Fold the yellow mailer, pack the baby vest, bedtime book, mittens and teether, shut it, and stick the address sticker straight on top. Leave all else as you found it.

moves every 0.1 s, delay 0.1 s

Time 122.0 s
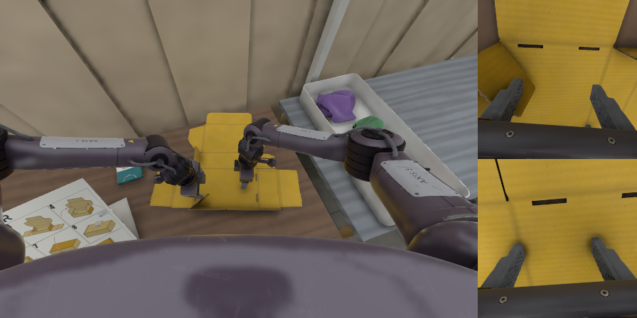C560 R506688336490600500501500400079e570586301 L469673319513597522497478598080e396568289 E500560

L507505480507499500500
L503504486505499500500
L501503492
L502501497
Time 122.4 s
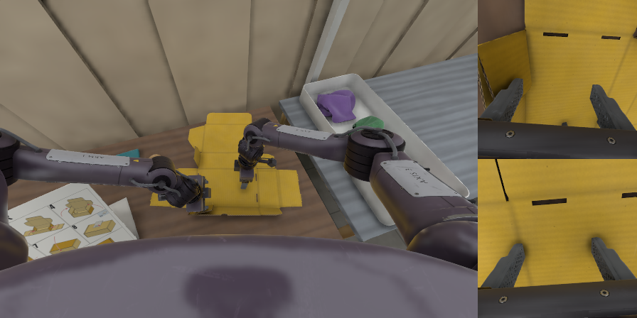C560 R506688336490600500501500400079e570586302 L471675311513594531496470595080e396570288 E500560

L504493501498501500500
L507484505495501500500
L511473511491501501500
L512467516488501502500e516483520
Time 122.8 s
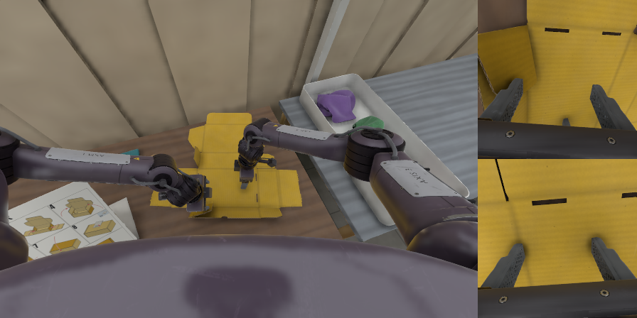C560 R506688336490600500501500400079e570586302 L474671312513596526497475597080e398568291 E500560

L503479522487501502500e516483518
L494498526486501502500e514492513
L491512523488501501500
L493521516491501501500
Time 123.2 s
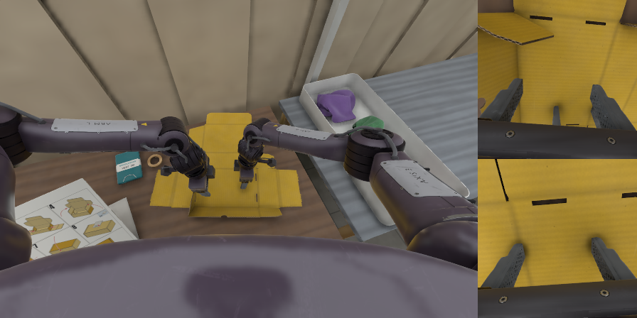C560 R506688336490600500501500400079e570586301 L474665322511599506499494600080e403564297 E500560

L496528507
R501515492 L499532502499500500500
R501508495 L500534500
R502499497500501501500 L500533500
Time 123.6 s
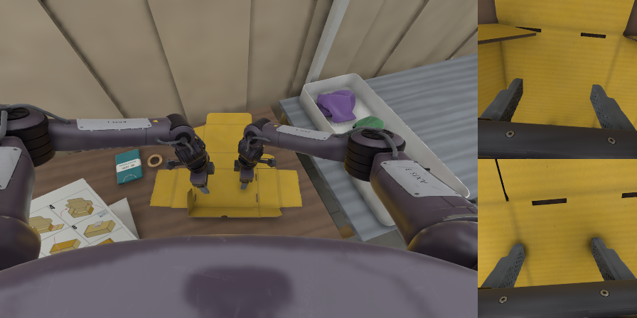C560 R506688335490600500501500400079e570586301 L472678325511599499500501600080e409571298 E500560

R506482494 L500527499
R511463490e525484503 L501518498
R516453482e533479501 L501511498
R520453474502500501500 L500508497
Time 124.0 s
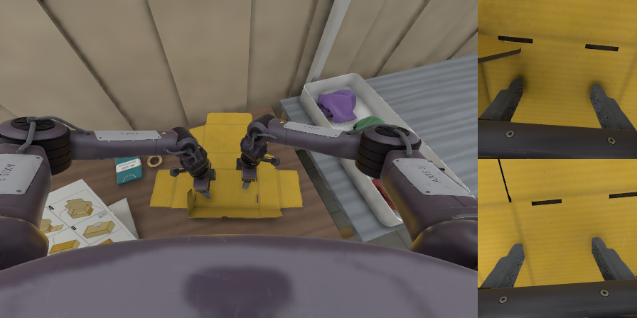C560 R509677331490599501500501400080e581580300 L473688324511599500500500600080e411575296 E500560

R525465465505500501500 L500512496
R530480456507501501500 L500515495e507506501
R531488451508501501500 L500516495
R531492451508501501500
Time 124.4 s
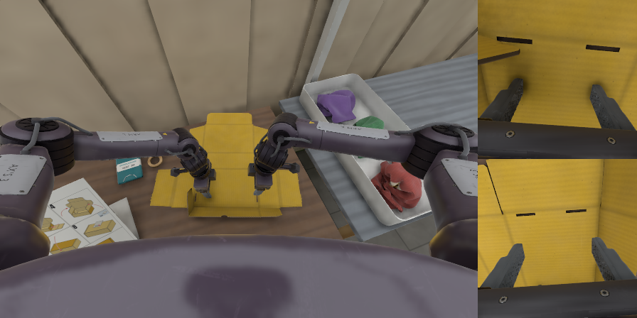C560 R521664316488599510499510401080e602577292 L472689326510599500500500600080e412575299 E500560

R529503453507501501500
R525514459506501501500
R516523473e520502475
R508526488501500500500e507503489
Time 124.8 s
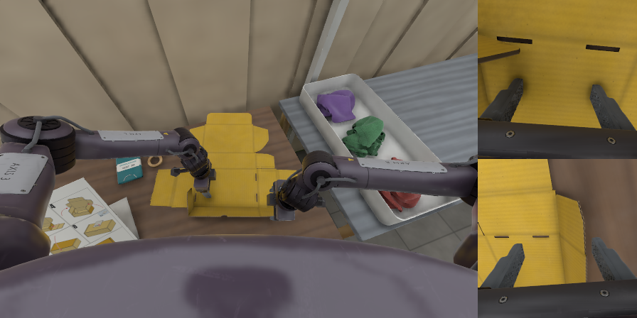C560 R533667297487597520497520402080e615577278 L472689326509600500500500600080e412575299 E500560

R503517497e502503495
hold
hold
hold
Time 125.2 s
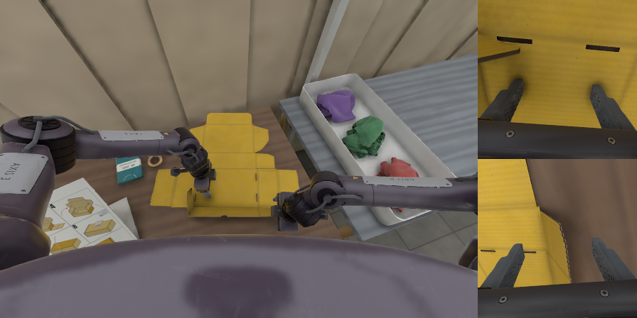C560 R534673295487597521497521402080e616577277 L472689326509600500500500600080e412575299 E500560

hold
R499500501
R498500502
hold
hold
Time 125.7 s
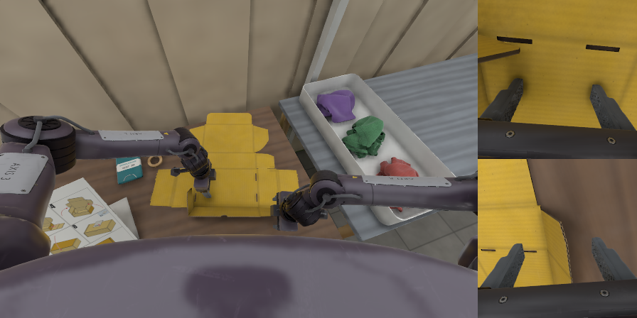C560 R533673296487597521497521402080e615578277 L472689326509600500500500600080e412575299 E500560

R499500500
hold
R500501501
R500509503
R500518507
R501516520
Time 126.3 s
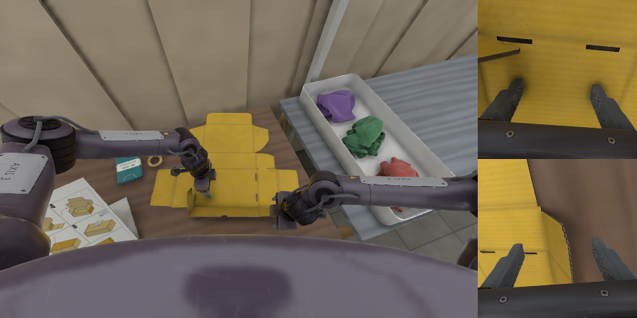C560 R534677297487597521497521402080e614579278 L472689326509600500500500600080e412575299 E500560

R501509533
R502500533
R502493525
R500490526
